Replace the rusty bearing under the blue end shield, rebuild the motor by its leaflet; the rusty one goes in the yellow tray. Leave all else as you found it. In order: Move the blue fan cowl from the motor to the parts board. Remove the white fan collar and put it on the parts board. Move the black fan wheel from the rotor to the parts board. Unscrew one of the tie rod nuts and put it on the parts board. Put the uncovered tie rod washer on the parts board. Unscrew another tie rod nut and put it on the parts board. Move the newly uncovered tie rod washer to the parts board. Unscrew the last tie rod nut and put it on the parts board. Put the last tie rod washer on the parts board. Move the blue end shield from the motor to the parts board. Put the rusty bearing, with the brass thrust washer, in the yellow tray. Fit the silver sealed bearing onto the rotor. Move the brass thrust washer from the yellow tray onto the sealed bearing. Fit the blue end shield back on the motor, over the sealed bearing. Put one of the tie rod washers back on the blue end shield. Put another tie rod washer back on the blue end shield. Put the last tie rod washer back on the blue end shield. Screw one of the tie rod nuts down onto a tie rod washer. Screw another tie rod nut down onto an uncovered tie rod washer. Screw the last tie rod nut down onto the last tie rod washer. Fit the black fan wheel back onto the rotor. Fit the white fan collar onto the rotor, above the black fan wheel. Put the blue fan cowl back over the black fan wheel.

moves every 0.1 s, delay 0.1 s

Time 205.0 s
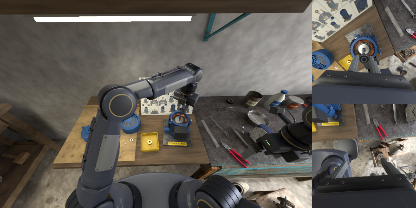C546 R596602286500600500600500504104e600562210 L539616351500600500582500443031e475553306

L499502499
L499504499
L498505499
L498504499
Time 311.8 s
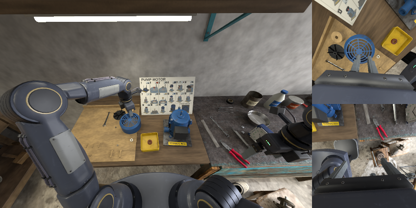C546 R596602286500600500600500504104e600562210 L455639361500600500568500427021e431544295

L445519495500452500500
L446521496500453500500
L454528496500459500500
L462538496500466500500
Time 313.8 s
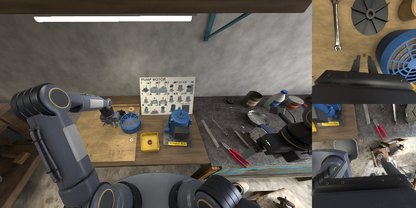C546 R596602286500600500600500504104e600562210 L428668358500600500600500503021e425553304

L501516500
L501517499
L501511499
L500505499
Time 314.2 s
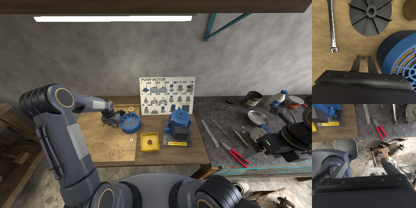C546 R596602286500600500600500504104e600562210 L428674358500600500600500504021e425556308

hold
hold
L500501499500500500495
hold
hold
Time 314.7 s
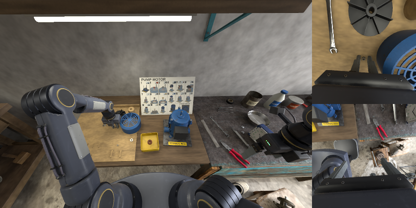C546 R596602286500600500600500504104e600562210 L428674359500600500600500504019e425556308

L500501499500500500495
L500501500500500500495
L500501500500500500495
L499501500500500500497
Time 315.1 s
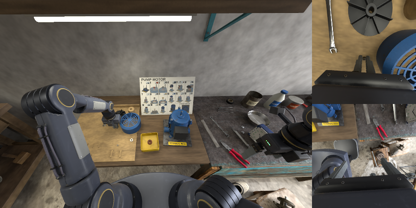C546 R596602286500600500600500504104e600562210 L428674359500600500600500504010e425556308

hold
hold
L499501499500500500497
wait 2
L499491499500500500495
L499479499
L500463500
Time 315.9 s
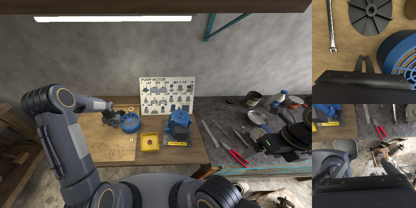C546 R596602286500600500600500504104e600562210 L428672358500600500600500504009e425554305

L502454499
L507449498500497500500
L514450497500492500500
L527459495500485500500
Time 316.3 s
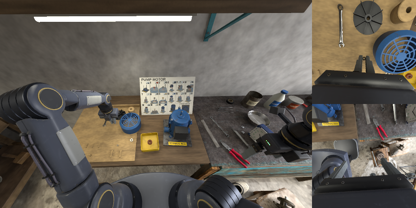C546 R596602286500600500600500504104e600562210 L430653358500600500600500507009e427545295

L539468493499479500500
L548476491499475500500
L551480491500474500500
L551483491500473500500
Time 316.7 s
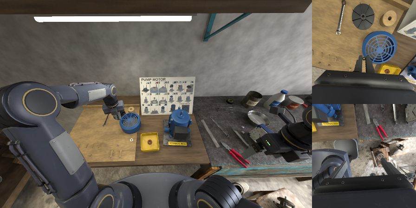C546 R596602286500600500600500504104e600562210 L446641356499600500593501536009e435540290

L551483491500472499500
L550483491500473499500
L551483491500473500500
L551482491500473500500
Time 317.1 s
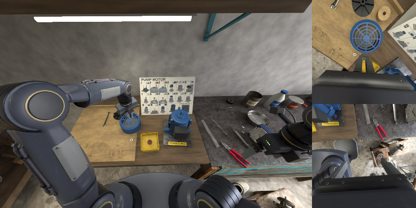C546 R596602286500600500600500504104e600562210 L468633352500600500572500569009e445538288

L550483491500473500500
L551482491500472499500
L551483491500472499500
L551483492500472500500
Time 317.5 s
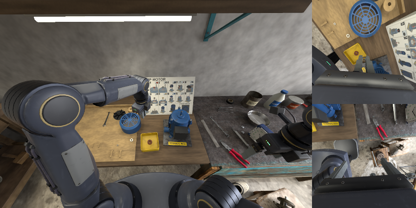C546 R596602286500600500600500504104e600562210 L489626349500600500540500592009e455537286

L549484492500473500500
L551486491500473500500
L550490491500473499500
L547496491500475500500
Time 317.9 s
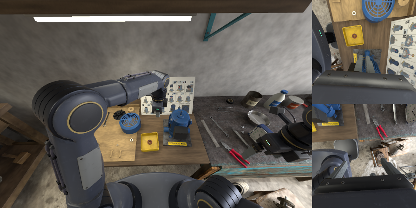C546 R596602286500600500600500504104e600562210 L511620346499600499502501600009e469538286

L538502493501480500500
L524508495501487500500
L510511498500494499500
L501509499
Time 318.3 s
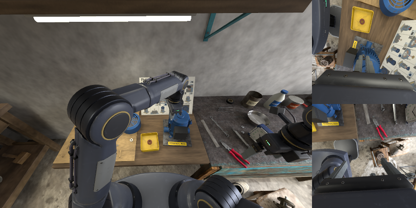C546 R596602286500600500600500504104e600562210 L525622344499600500477500597009e477541286

hold
hold
hold
hold
hold
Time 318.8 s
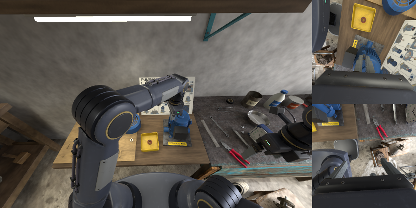C546 R596602286500600500600500504104e600562210 L525623344500600500477500597009e477541286

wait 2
L499503499
L499506499
L498507499
L498505499
L499503499
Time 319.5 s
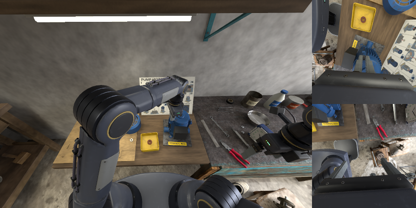C546 R596602286500600500600500504104e600562210 L525626344500600500477500597009e478541287

hold
hold
L499501499500522500500
L499501499500545500500
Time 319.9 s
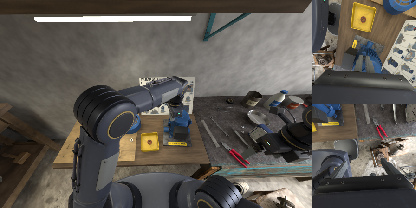C546 R596602286500600500600500504104e600562210 L525626344500600500486500599009e477541287

L499501499500556500500e484501514
L499501499500557499500
L499501499500556499500
L499501499500556500500
